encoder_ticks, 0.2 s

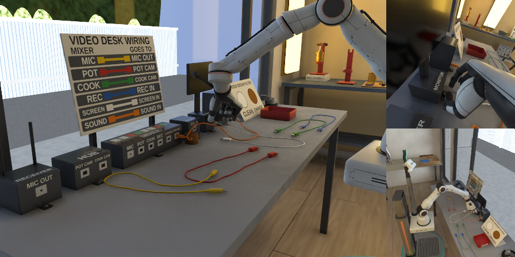R joints -19 38 87 -70 68 121, 755 73 32, 34 1 -94, 10 -99 2, 5, tips 27 48 155, 28 84 157, 9 64 89, -15 62 79, -31 59 72. Torso joints 394. Base. Camera -112 1173 372, 65 -72 -25, -74 -67 0
1830,2485,3042,1249,2824,3430,5,27,48,155,28,84,157,9,64,89,-15,62,79,-31,59,72,394,0,0,2048

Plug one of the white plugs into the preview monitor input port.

1830,2486,3040,1249,2824,3431,2,27,47,155,28,85,157,9,64,89,-14,61,79,-31,59,73,394,0,0,2048
